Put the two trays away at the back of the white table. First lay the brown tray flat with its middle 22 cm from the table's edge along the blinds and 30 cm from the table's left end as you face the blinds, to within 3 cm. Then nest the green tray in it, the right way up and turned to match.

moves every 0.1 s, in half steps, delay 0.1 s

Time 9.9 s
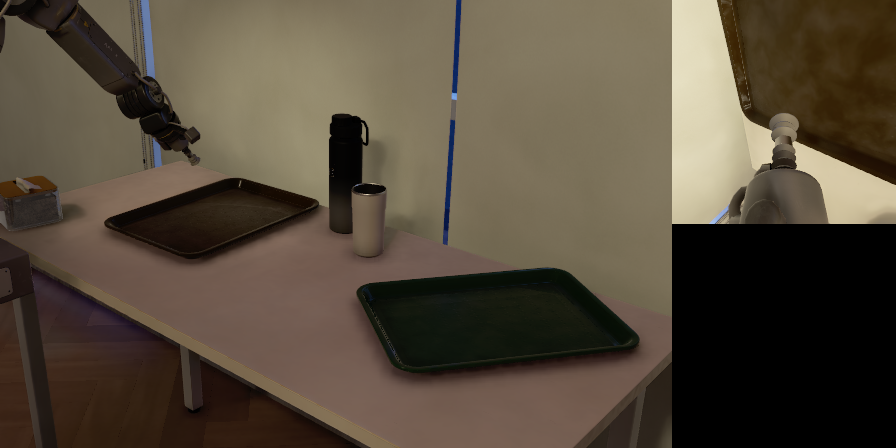C521 R421634678544580542463558428040e356534611

R512516509
hold
hold
hold
R500502500
R502508503498500504500
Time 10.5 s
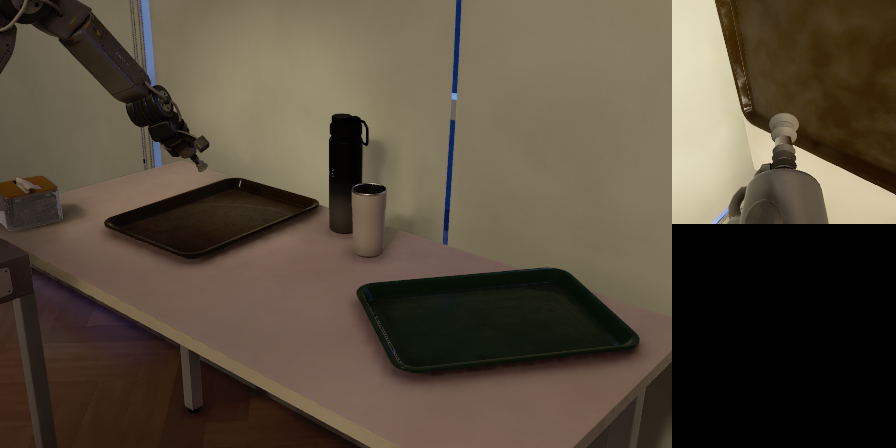C521 R423636679543579543463559428040e358536612

R503516505492500510500
R509526506485500514500
R511536510479500520500
R510542513477500524500
R509544511477500524500
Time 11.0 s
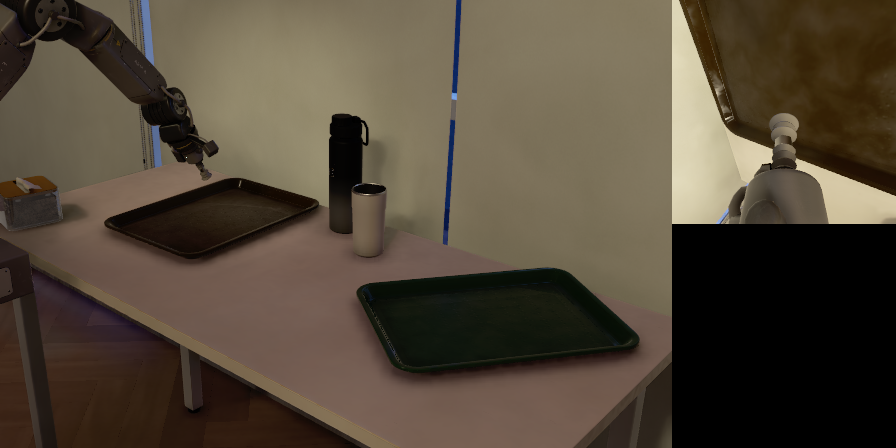C521 R425643681532589532456544421040e368542610

R508546509477500524500
R507548507479500523460
R506546506480500521500
R505544504483500518500
R505544504483500515500
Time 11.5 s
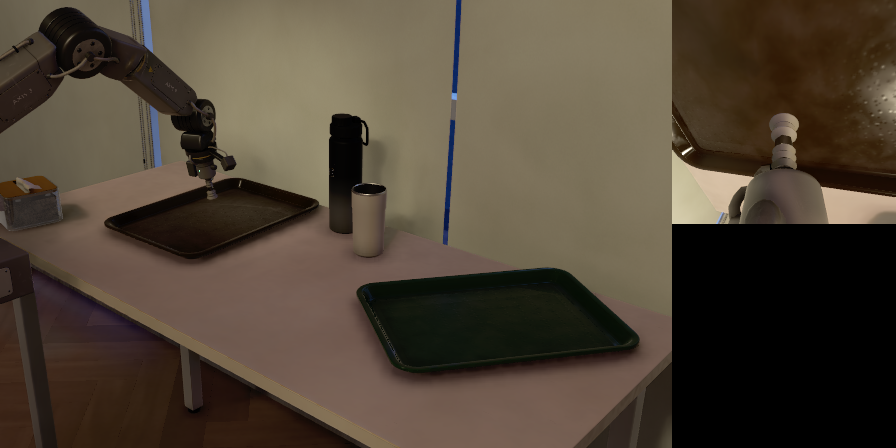C521 R427656684512599512450516415040e381558615

R502542503485500514500
R501540502488500512500
R500538500492500510500
R500530500494500506500
R501520502
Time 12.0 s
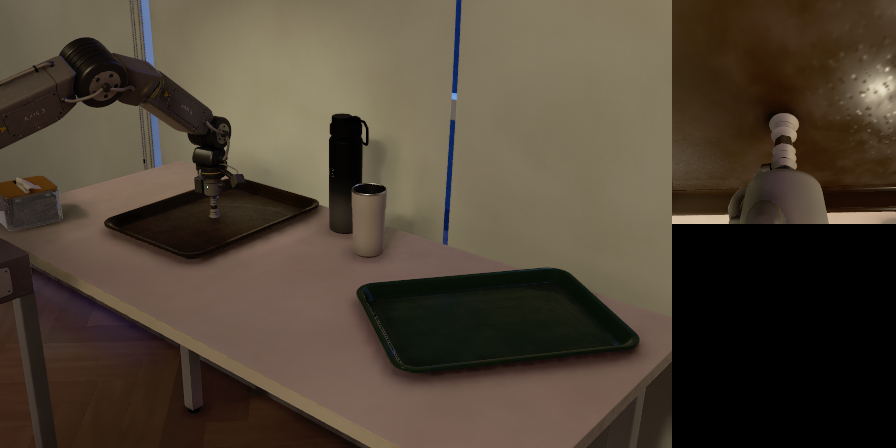C521 R427667684500600500449500414000e385574621

R500510500
hold
hold
R500488500
R497470502
R486444516
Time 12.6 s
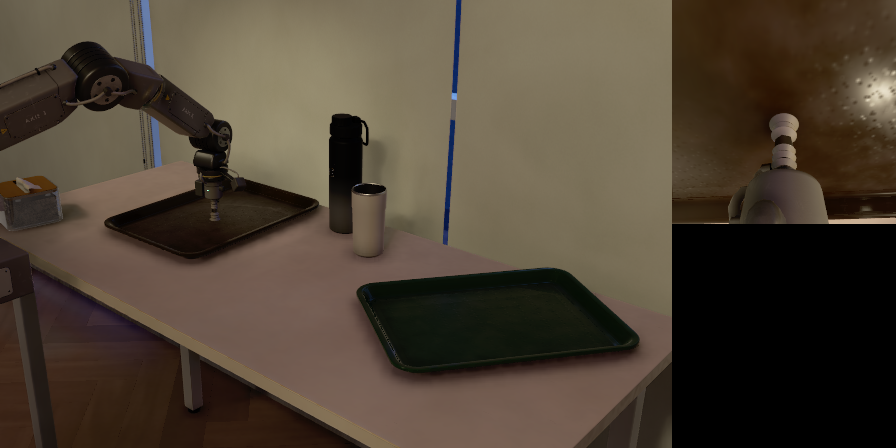C521 R427668684500600500449500414000e385574622

R471430532
R452444555500502500500
R439470568500506500500
R435496570
R443512563500504500500
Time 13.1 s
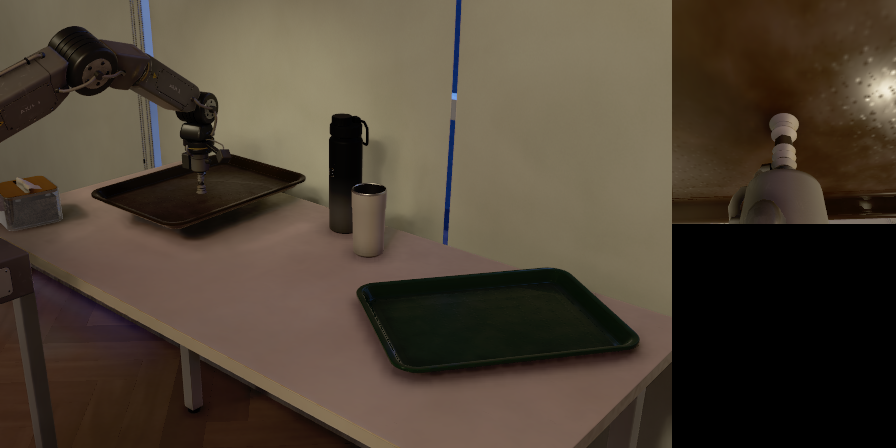C521 R415655697500600500446500416000e377569629

R458530550
R472540534
R484542517
R494538506
R498528501
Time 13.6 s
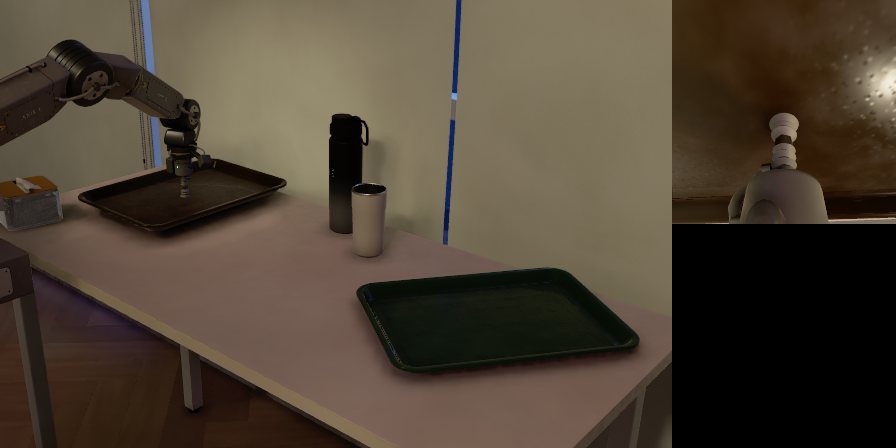C521 R406665707500600500445500416000e374577636

R500518500
hold
hold
R500504500500500500530
hold
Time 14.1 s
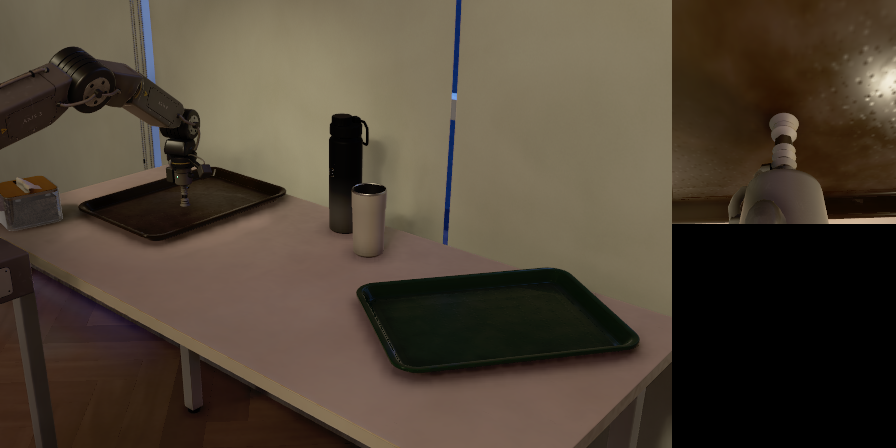C521 R406668708500600500445500416000e375579636

hold
hold
hold
hold
R500500500
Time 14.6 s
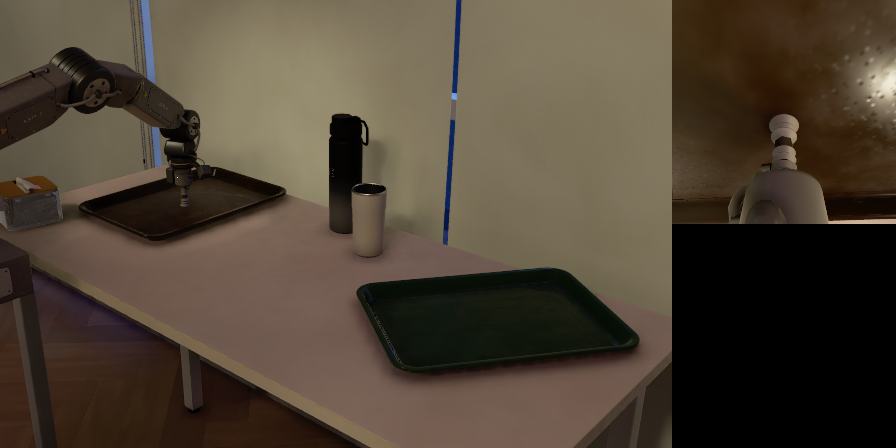C521 R406668708500600500445500416040e375579637

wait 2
R500484500
R501462497502500499500
R505436492505500497500
R510418487509500495500
R520410471516500488500
